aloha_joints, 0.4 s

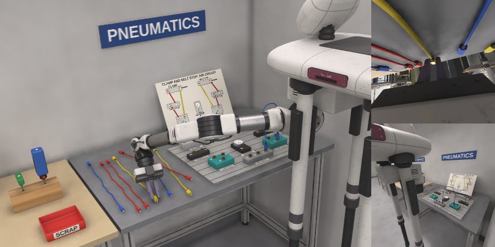R joints -73 94 122 59 91 105 -151, 519 513 22, -70 14 -70, -20 -98 0, 14. Torso joints 677. Base. Camera -708 1072 892, 79 -47 -39, -53 -85 -6
[-1.277, 1.649, 2.132, 1.035, 1.585, 1.829, -2.632, 0.13, 0.677, 0.000, 0.000, 0.000]

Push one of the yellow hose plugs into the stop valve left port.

[-1.285, 1.674, 2.124, 1.052, 1.574, 1.845, -2.630, 0.00, 0.677, 0.000, 0.000, 0.000]
